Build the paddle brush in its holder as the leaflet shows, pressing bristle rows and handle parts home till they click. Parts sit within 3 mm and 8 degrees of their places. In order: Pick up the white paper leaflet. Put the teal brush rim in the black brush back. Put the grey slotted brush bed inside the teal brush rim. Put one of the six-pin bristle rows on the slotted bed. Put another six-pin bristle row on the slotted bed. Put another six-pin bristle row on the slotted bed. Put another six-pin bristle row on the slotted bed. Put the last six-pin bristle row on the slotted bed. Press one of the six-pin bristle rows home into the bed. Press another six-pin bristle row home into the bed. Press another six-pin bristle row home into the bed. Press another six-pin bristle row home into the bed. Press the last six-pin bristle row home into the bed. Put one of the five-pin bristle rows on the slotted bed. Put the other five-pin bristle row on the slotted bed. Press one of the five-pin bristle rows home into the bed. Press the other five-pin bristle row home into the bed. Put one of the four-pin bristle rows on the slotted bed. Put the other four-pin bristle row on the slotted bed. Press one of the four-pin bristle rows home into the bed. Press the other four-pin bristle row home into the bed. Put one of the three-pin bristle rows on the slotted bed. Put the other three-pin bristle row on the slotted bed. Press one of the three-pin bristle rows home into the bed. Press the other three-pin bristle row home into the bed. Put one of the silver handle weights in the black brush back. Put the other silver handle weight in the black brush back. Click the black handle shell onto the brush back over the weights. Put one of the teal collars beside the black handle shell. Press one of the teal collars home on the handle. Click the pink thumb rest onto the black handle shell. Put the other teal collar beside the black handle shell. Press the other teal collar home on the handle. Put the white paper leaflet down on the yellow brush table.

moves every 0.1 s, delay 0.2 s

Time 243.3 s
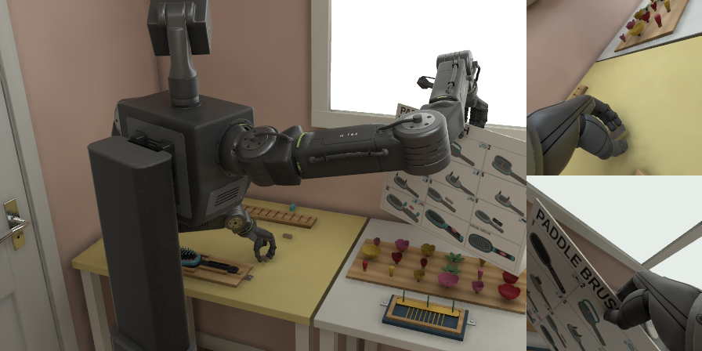C524 R614622578500600500567500574000t512530605i516542605m504541603r489538602l477541592e568596494 L491739634500600499423500436020t513477605i520445606m505444605r492466556l482467550e400684601

Lt500495500m500505500
Lt500498499m500501499
Lt501492497i499505498m500503498r500500499l500500499
Lt501485495i498508497m500506497r500500497l501500498
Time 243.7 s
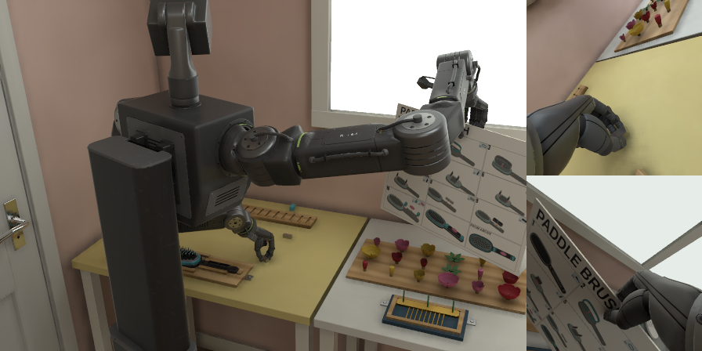C524 R614622578500600500567500574000t512530605i516542605m504541603r489538602l477541592e568596494 L491739634500600499423500436010t513473605i520450606m505449606r492466556l482467550e400684601

Lt502483494i498509497m500508497
Lt502483494i498509497l501500498
Lm499508497r500500498l501500498
Li498510496r500500498
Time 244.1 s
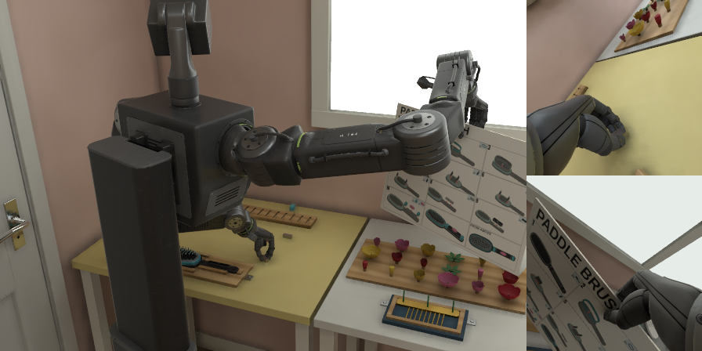C524 R614622578500600500567500574000t512530605i516542605m504541603r489538602l477541592e568596494 L491739634500600499423500436007t513471604i520451605m506450605r492466553l482467549e400684601

Lr500500498l500500498
hold
Lr500500498l500500498
L499492500
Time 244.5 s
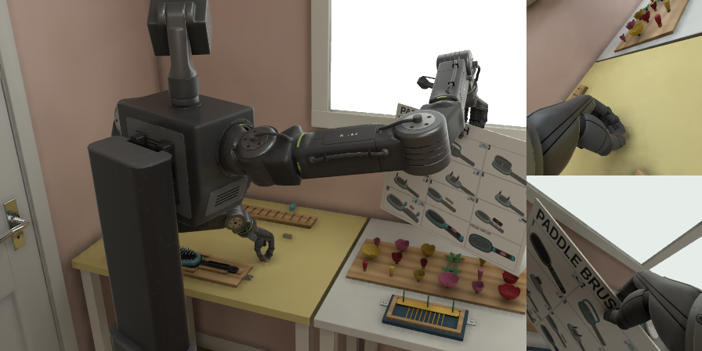C524 R614622578500600500567500574000t512530605i516542605m504541603r489538602l477541592e568596494 L491739634500600499423500436007t513471604i520452605m505451605r492467551l483467546e400684601

L499480500
L497465499500499500500i499509497r500499498l500499499
L492454496500497500500
L482454490500493500500
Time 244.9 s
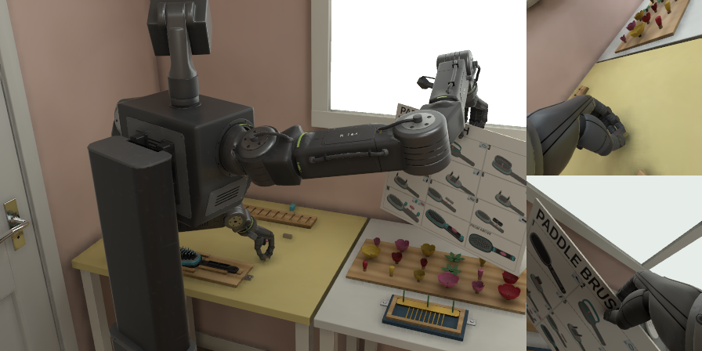C524 R614622578500600500567500574000t512530605i516542605m504541603r489538602l477541592e568596494 L491737634500600500423500436007t513471604i520452605m505451605r492467549l482467545e400684602

L469465484500487500500
L459480478500482500500e473494467
L453491475500479501500r499499499l500499499
L451497474500478501500
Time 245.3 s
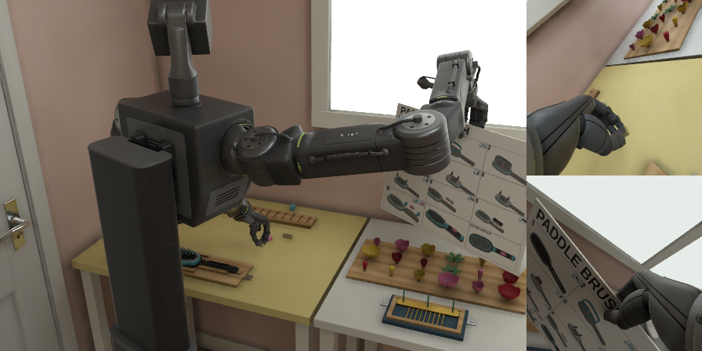C524 R614622578500600500567500574000t512530605i516542605m504541603r489538602l477541592e568596493 L487723631500600500428500431007t513471604i521452606m505451605r492466548l482466544e395683599

L451501474500477501500
L455507477500479500500
L463517481500483500500
L474523487500489501500
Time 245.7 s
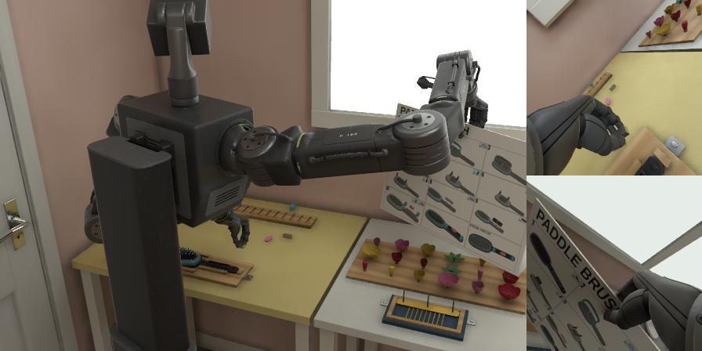C524 R614622578500600500567500574000t512530605i516542605m504541603r489538602l477541592e568596494 L472721623500600499446500416007t513471604i521452606m505451605r491465547l482465543e385680585

L485526492500494501500
L492521496e499499496
L496513498
hold
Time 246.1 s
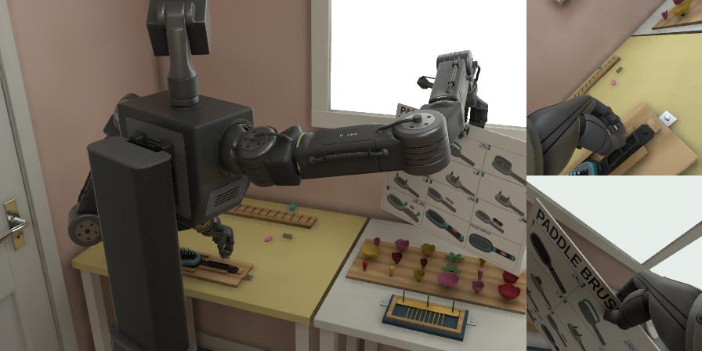C524 R614622578500600500567500574000t512530605i516542605m504541603r489538602l477541592e568596494 L463727618500600499460500408007t513471604i521452606m505451605r491465547l482465543e380676575

hold
hold
L499500500
hold
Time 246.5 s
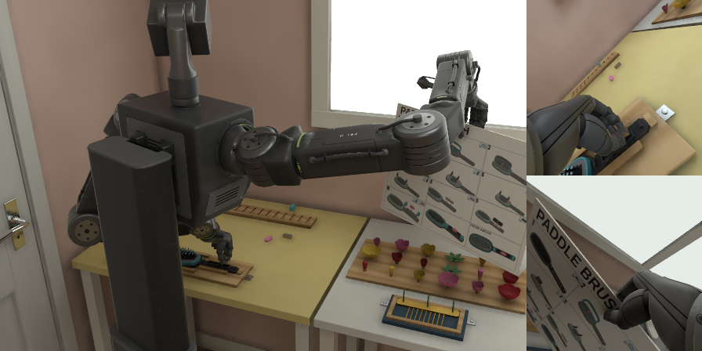C524 R614622578500600500567500574000t512530605i516542605m504541603r489538602l477541592e568596494 L462730618500600499460499408007t513471604i521452606m505451605r491465547l482465543e380676575

hold
hold
hold
L498500500501498499500
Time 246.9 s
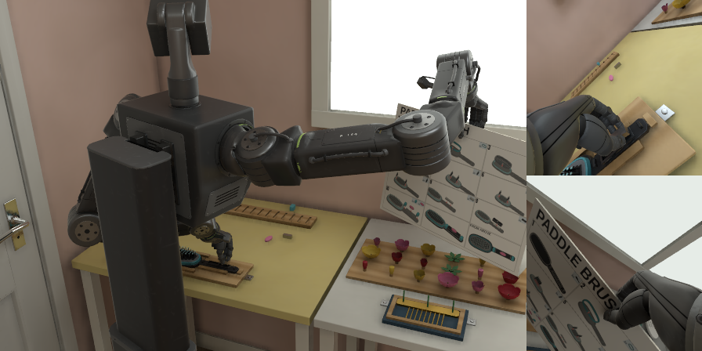C524 R614622578500600500567500574000t512530605i516542605m504541603r489538602l477541592e568596494 L462731618500600499460499408007t513471604i521452606m505451605r491465547l482465543e380676575

L497501500502494498500
L496503499503492497500
L496504499503492497500
L497506499t503483494i497510496r500499500
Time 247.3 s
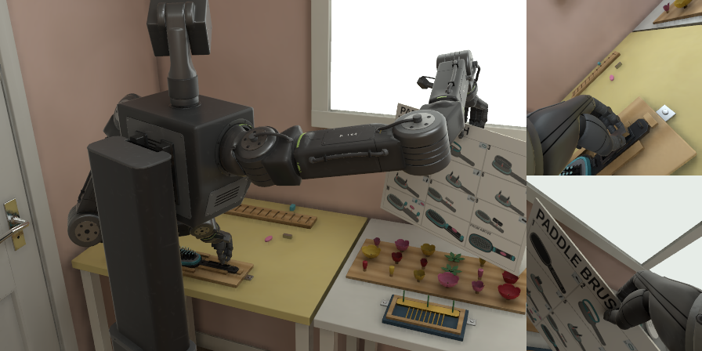C524 R614622578500600500567500574000t512530605i516542605m504541603r489538602l477541592e568596494 L462731618500600500462500407007t513471604i521452606m505451605r491465547l482465543e380676574

L497506500501497499500
L498506501
hold
hold
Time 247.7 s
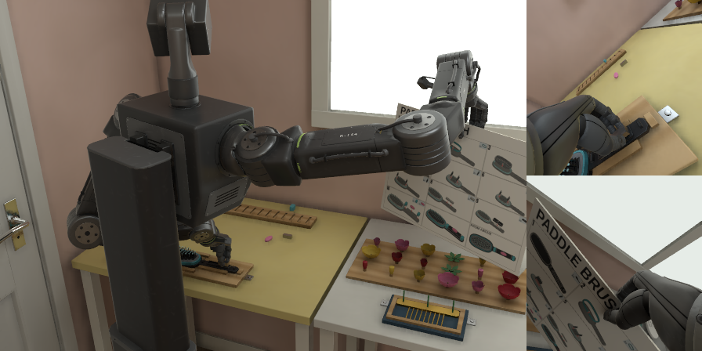C524 R614622578500600500567500574000t512530605i516542605m504541603r489538602l477541592e568596494 L461732618503600503469504405007t513471604i520452606m505451605r491464547l482465543e381675570

hold
Lt502485495i499508497m500505498
Lt501494498i500503499m500502499
Lt500501500i500499500m500499500
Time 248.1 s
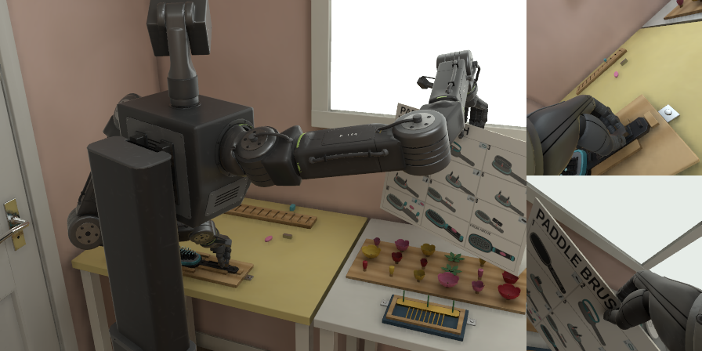C524 R614622578500600500567500574000t512530605i516542605m504541603r489538602l477541592e568596494 L461733618503600503469504405007t513471604i519452606m505451605r491464547l482465543e382675570

Lt500501500
Lt500501500i499498500m500498501
Lt500501500i500498500m500497501
Lt500504500i500495500m500494501
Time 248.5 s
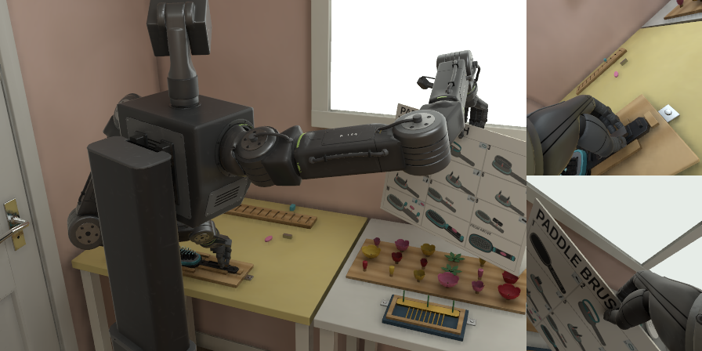C524 R614622578500600500567500574000t512530605i516542605m504541603r489538602l477541592e568596494 L461733618503600503469504405010t513474605i520451606m505451604r491464547l482465543e382675570

Lt500506500i500493500m500491501r500502502l501502502
Lt500504500m500490501r500502505l500502505
Lt500501500i500497500m500497500r500501504l500502505
Lm500501500r500500502l500500502
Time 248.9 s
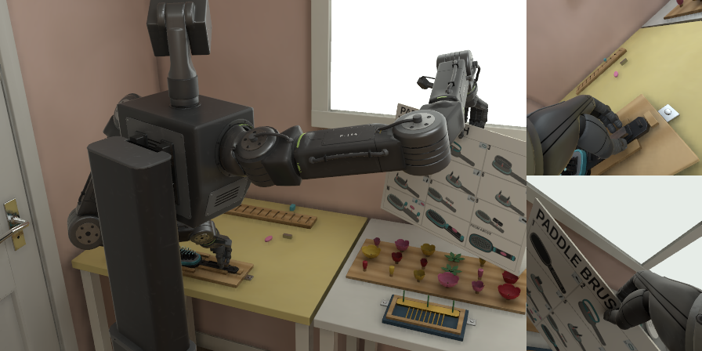C524 R614622578500600500567500574000t512530605i516542605m504541603r489538602l477541592e568596494 L461733618503600503469504405019t512477605i520446606m505445605r491465548l482466543e382675570

L498497499r500500502l501500501
L498494499l501500501
L498488500r500500502
L499484500r500500502l500500502
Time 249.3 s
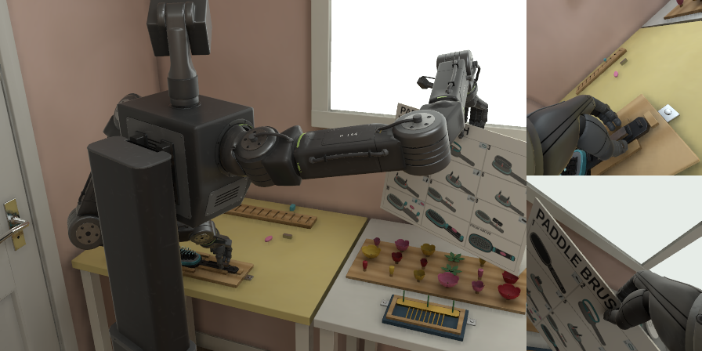C524 R614622578500600500567500574000t512530605i516542605m504541603r489538602l477541592e568596494 L461733618503600503469504405023t512478605i519443606m505443605r491466552l482467547e382675570

L499486500
L499491500r500500502
hold
hold
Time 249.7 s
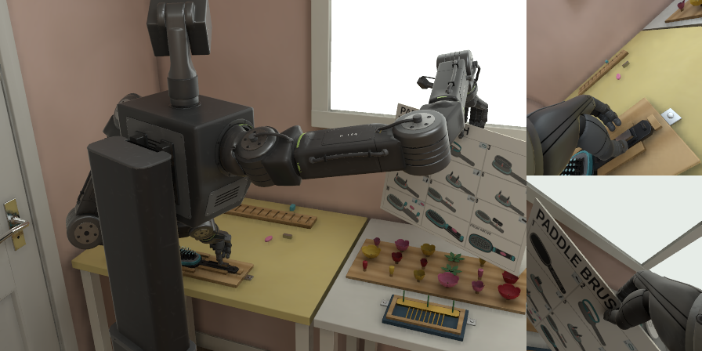C524 R614622578500600500567500574000t512530605i516542605m504541603r489538602l477541592e568596494 L461729618503600503469504405022t512478605i519443606m505443605r492466554l482467550e381675570

hold
hold
hold
L504492506t500504500i500496500m500496500
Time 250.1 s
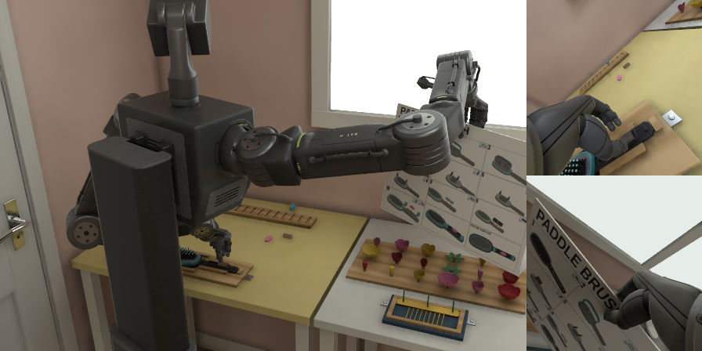C524 R614622578500600500567500574000t512530605i516542605m504541603r489538602l477541592e568596494 L461728618503600503469504405022t512478605i519443606m505443605r492466556l482467550e381675570

L512485514500501500500e511509514
L526485528499502500500e525518526
L537491540499503500500e538524536
L545496548499504500500e548526541
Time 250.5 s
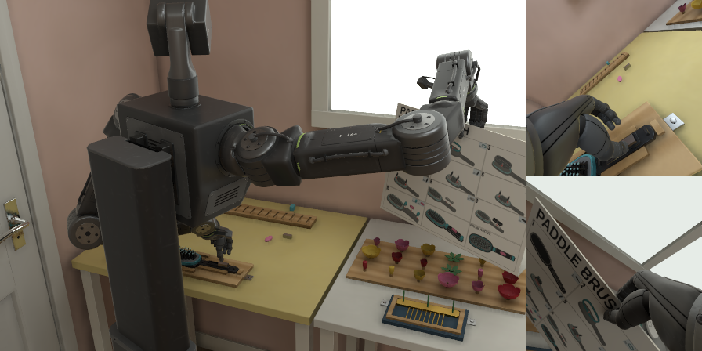C524 R614622578500600500567500574000t512530605i516542605m504541603r489538602l477541592e568596494 L463726620503600503469504405028t512481605i519440606m505440605r492466556l482467550e382676571

L549498551499504500500e552523544
L550498552499504500500e554517545
L549498552499504501500e554511546
L549498552e554506545
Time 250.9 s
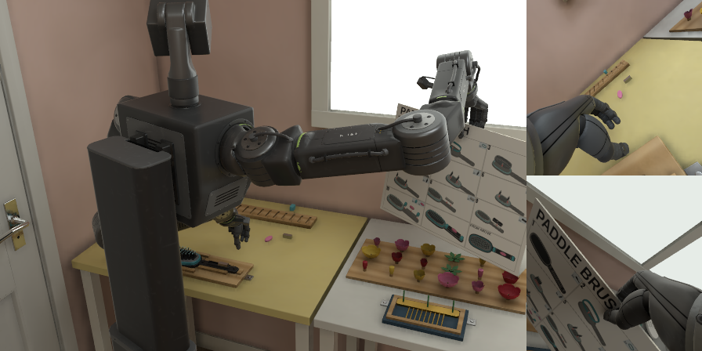C524 R614622578500600500567500574000t512530605i516542605m504541603r489538602l477541592e568596494 L476724634502600502466502406030t512482605i519439606m505439605r492466556l482467550e396684583

L549498552500504500500
L549498552500504500500
L548500551499504500500e550490547
L540510543499503500500e538486548
